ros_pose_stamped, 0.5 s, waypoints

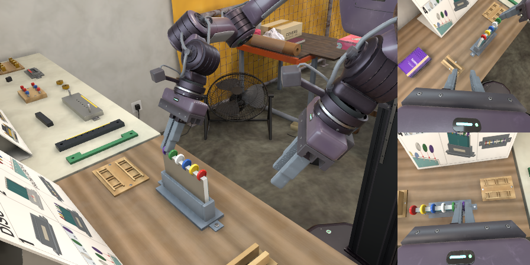R 609 -166 988, 53 5 -85, 11 -99 0, 5. L 546 123 1059, 36 -39 -84, -74 -68 0, 30. Base. Camera 870 437 1402, -43 -75 -51, -84 53 -7
right_pose: {position: {x: 0.6093, y: -0.1663, z: 0.9879}, orientation: {x: -0.960, y: -0.052, z: -0.275, w: 0.013}}
right_gripper: {position: 0.0046}
left_pose: {position: {x: 0.5457, y: 0.1231, z: 1.0588}, orientation: {x: 0.879, y: -0.387, z: 0.256, w: 0.111}}
left_gripper: {position: 0.0299}
base: {forward: 0.0000, left: 0.0000, turn_left: 0.000}

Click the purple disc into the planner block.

right_pose: {position: {x: 0.6094, y: -0.1664, z: 1.0023}, orientation: {x: -0.960, y: -0.053, z: -0.274, w: 0.015}}
right_gripper: {position: 0.0175}
left_pose: {position: {x: 0.5460, y: 0.1232, z: 1.0587}, orientation: {x: 0.879, y: -0.387, z: 0.257, w: 0.111}}
base: {forward: 0.0001, left: 0.0000, turn_left: 0.000}
